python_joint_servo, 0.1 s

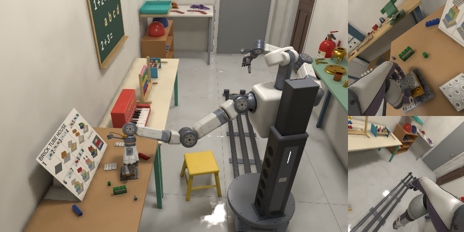R joints 100 22 -74 98 -114 99 -109, 564 -30 233, 0 1 -100, 100 0 0, 96, tips 15 -12 123, 21 106 124, 4 106 125, -13 107 122, -28 104 102. L joints -26 60 97 50 -17 -104 78, -91 860 26, 0 3 -100, 100 -7 0, 20, tips 16 -23 105, 17 -71 106, 6 -45 63, -10 -43 56, -22 -42 51. Torso joints 500. Base. Camera -1166 780 1076, 82 -13 -56, -17 -99 -2
right.servo_j([1.752, 0.385, -1.286, 1.715, -1.985, 1.719, -1.905])
right.gripper.move(0.096)
right.move_thumb(0.015, -0.012, 0.123)
right.move_index(0.021, 0.106, 0.124)
right.move_middle(0.004, 0.106, 0.125)
right.move_ring(-0.013, 0.107, 0.122)
right.move_little(-0.028, 0.104, 0.102)
left.servo_j([-0.458, 1.047, 1.699, 0.865, -0.304, -1.824, 1.368])
left.gripper.move(0.020)
left.move_thumb(0.016, -0.023, 0.105)
left.move_index(0.017, -0.071, 0.106)
left.move_middle(0.006, -0.045, 0.063)
left.move_ring(-0.010, -0.043, 0.056)
left.move_little(-0.022, -0.042, 0.051)
torso.move(0.500)
base.move(0.000, 0.000, 0.000)

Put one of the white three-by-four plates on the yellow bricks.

right.servo_j([1.758, 0.368, -1.289, 1.702, -1.985, 1.725, -1.904])
left.servo_j([-0.446, 1.047, 1.700, 0.807, -0.287, -1.789, 1.375])
left.gripper.move(0.005)
left.move_thumb(0.017, -0.025, 0.106)
left.move_index(0.018, -0.064, 0.106)
left.move_ring(-0.010, -0.043, 0.055)
torso.move(0.499)
